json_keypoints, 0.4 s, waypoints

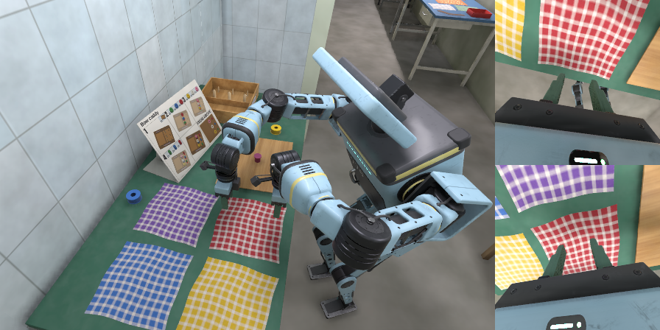R 610 -38 119, -1 1 -100, -43 -90 0, 46. L 450 46 142, 1 1 -100, -39 -92 -1, 47. Base. Camera 702 618 912, -17 -71 -68, -98 21 3
{"right": {"points": [611.7, -39.0, 239.2, 624.5, -8.0, 119.3, 595.8, -67.8, 119.1]}, "left": {"points": [448.7, 45.5, 261.6, 436.5, 15.3, 141.3, 462.7, 77.1, 141.9]}, "base": [0.0, 0.0, 0.000]}

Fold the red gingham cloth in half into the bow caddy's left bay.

{"right": {"points": [613.3, -35.4, 188.6, 625.9, -2.9, 69.0, 597.8, -63.1, 68.2]}, "left": {"points": [449.2, 44.2, 194.1, 436.9, 14.1, 73.8, 463.3, 75.8, 74.4]}, "base": [0.0, -0.2, 0.000]}
